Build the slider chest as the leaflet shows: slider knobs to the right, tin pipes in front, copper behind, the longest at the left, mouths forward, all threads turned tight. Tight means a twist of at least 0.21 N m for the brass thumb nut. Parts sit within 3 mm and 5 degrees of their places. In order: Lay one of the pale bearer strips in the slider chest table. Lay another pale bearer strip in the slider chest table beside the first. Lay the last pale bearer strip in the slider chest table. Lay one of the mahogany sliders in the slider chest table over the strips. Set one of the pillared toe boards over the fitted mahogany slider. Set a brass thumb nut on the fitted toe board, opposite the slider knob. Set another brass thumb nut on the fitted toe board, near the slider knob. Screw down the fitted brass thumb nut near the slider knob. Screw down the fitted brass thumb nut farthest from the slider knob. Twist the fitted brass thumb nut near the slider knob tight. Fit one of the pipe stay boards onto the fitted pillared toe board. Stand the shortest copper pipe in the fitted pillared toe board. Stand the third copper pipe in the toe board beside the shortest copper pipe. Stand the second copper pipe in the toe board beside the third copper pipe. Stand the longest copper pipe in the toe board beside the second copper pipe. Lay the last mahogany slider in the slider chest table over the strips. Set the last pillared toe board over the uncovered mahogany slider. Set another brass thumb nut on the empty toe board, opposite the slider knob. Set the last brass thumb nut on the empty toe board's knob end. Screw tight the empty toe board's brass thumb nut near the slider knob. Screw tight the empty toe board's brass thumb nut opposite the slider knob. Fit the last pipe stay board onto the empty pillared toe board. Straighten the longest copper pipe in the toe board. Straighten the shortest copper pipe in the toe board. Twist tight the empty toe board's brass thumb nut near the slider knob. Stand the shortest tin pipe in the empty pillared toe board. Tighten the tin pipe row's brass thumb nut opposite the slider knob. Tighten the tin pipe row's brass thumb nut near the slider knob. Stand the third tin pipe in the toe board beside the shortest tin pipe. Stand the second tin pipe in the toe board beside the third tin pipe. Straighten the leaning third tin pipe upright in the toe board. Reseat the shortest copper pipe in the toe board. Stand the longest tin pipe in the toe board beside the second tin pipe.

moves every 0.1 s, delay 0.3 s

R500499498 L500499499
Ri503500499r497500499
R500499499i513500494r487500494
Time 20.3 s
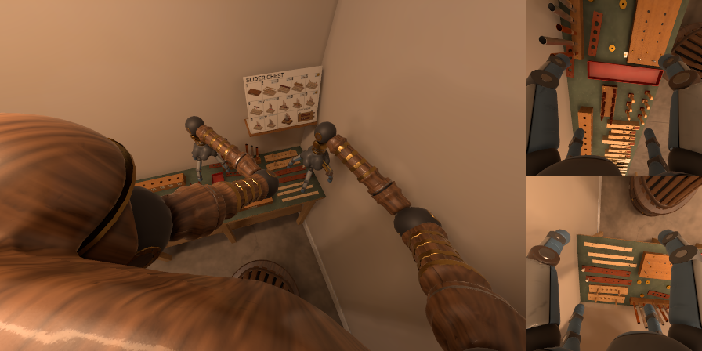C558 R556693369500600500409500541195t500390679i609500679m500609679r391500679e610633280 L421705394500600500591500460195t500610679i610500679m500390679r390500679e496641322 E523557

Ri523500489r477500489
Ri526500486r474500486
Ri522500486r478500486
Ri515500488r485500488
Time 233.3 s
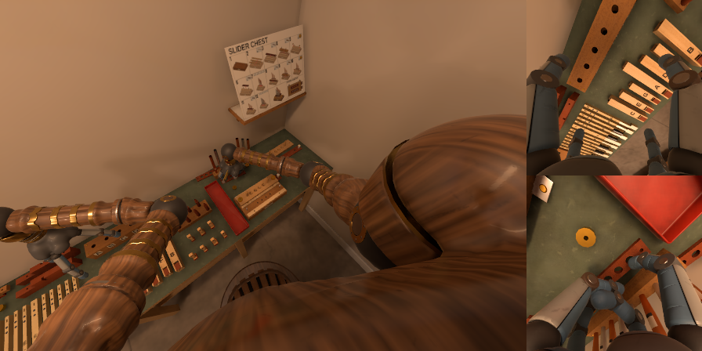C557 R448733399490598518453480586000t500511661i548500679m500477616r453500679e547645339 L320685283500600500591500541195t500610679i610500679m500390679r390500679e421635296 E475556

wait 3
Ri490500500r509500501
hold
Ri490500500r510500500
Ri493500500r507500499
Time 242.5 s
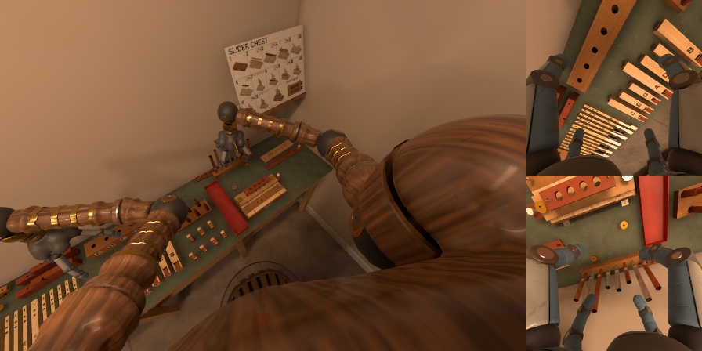C557 R456679398492599510409489539127t500422679i569500679m500569679r434500679e559619357 L320685283500600500591500541195t500610679i610500679m500390679r390500679e421635296 E475556

R475501518500490499500t500512500i488500500m500487500r512500500e466483507
R480512514500492499500t500513500i487500500m500487500r512500500e470492502
R487523508501494499500t500513500i487500500m500487500r512500500e477502498
R494532503501496500500t500513500i487500500m500487500r513500500e485511494
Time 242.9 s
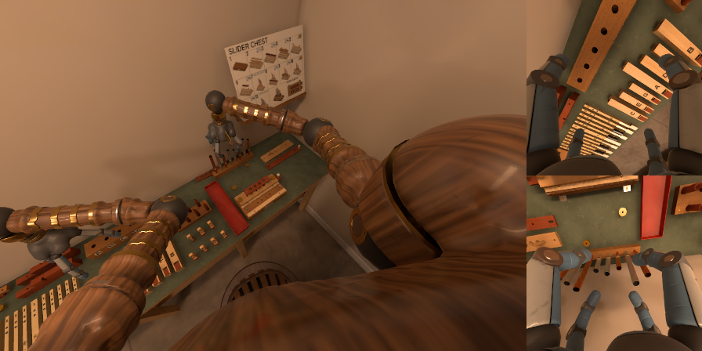C557 R444675407494600507403492524101t500434679i555500679m500555679r448500679e546611362 L320685283500600500591500541195t500610679i610500679m500390679r390500679e421635296 E475556

R499536500t500513500i487500500m500487500r513500500e490514493
R502537499t500513499i487500499m500486499r513500499
R502535499t500514499i487500499m500487499r511500499
R501530499t500513500i494500500m500493500r506500500
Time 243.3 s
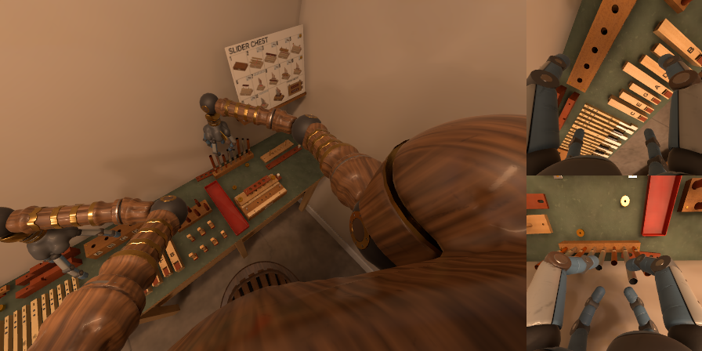C557 R438684412495600506401494514069t500451679i540500679m500540679r462500679e536610362 L320685283500600500591500541195t500610679i610500679m500390679r390500679e421635296 E475556

R501524498t500512500i495500500m500495500r504500500
R501513499t500503500m500498500
Rt500507496i485500494m500486494r514500494
Rt500502500i498500500m500499500r501500500
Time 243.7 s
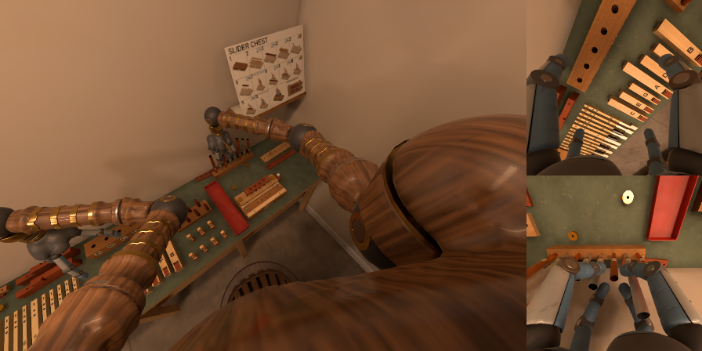C557 R438700412495600506401494514038t500467679i526500679m500525679r475500679e533617359 L320685283500600500591500541195t500610679i610500679m500390679r390500679e421635296 E475556

Rt500505498i494500497m500494497r506500497
Rt500510495i487500492m500487492r513500492
Rt500518490i475500484m500475484r524500484
Rt500513493i481500488m500481488r520500488
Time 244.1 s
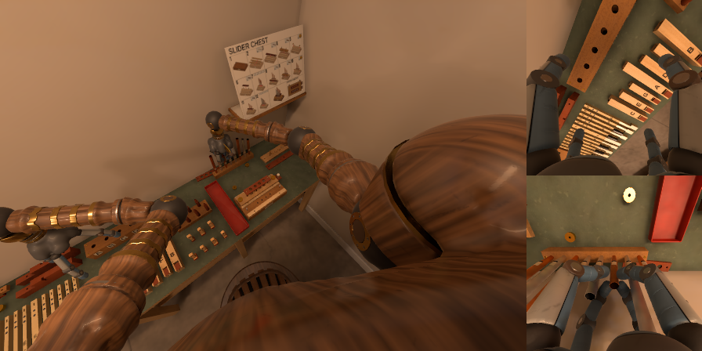C557 R438703412495600507401494514022t500476677i518500676m500517676r483500676e533618358 L320685283500600500591500541195t500610679i610500679m500390679r390500679e421635296 E475556

Rt500507497i486500492m500488493r515500492
Rt500505498i489500494m501491495r511500494
Rt500504498i491500495m501493496r509500495
R501492499t500503499i492500496m501494497r508500496
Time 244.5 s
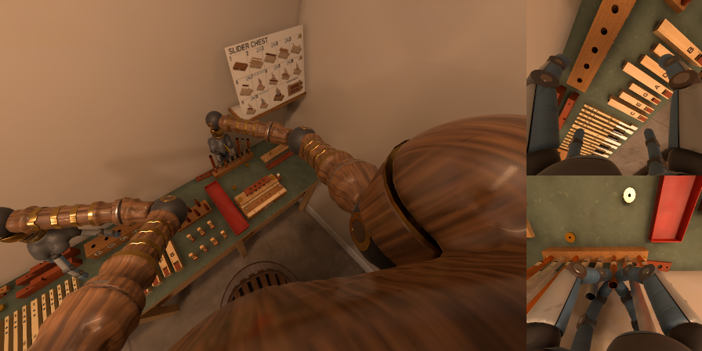C557 R438703412495600507401494514011t500482675i515500675m500513674r485500675e533618358 L320685283500600500591500541195t500610679i610500679m500390679r390500679e421635296 E475556

R501480499i493500497m500495498
R502471500501500503500t500502499r507500497e510490506
R504468502503499507500m500496498e522494505
R507467504504499512500r506500497e532501502
R508467504505498515500i494501497
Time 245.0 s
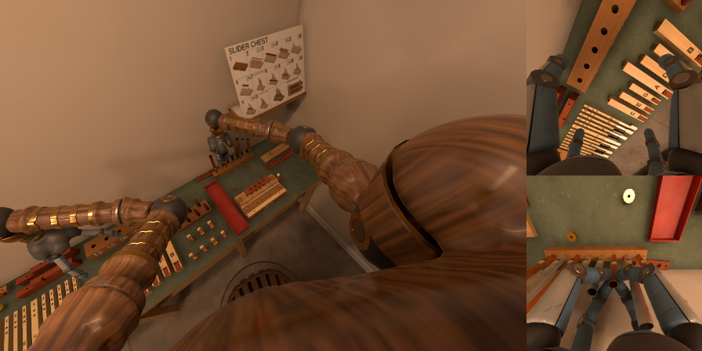C557 R438700412495600507401494514013t500481676i516500675m500513675r485500675e534617358 L320685283500600500591500541195t500610679i610500679m500390679r390500679e421635296 E475556

R512466500506498515500t500502499
R515464493506499514500m500497498
R520465485504499510500
R525470478502500506500e537505490
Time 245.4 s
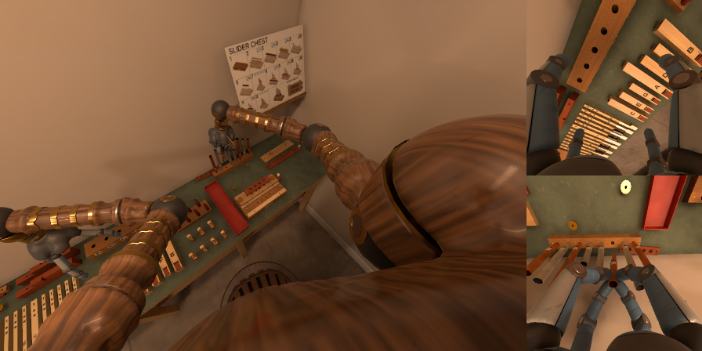C557 R439685414479597513403477511013t500480676i516500676m500513675r485500676e549617359 L320685283500600500591500541195t500610679i610500679m500390679r390500679e421635296 E475556

R531480474e534504490
R536492471498500499500i494500497e531505488
R539501470496500495500e528505488
R541506471496500493500m501497498e525502490
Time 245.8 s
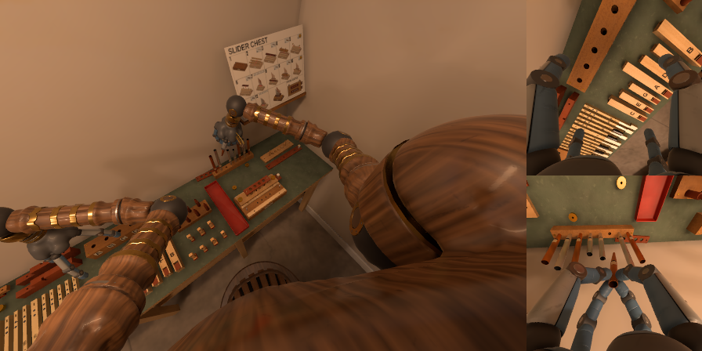C557 R447671409464591520408462508014t500480676i516500676m500514675r485500676e568621354 L320685283500600500591500541195t500610679i610500679m500390679r390500679e420635296 E475556

R543509470495500491500
R544508471495500489500
R544507471495500489500
R544507471495501488500
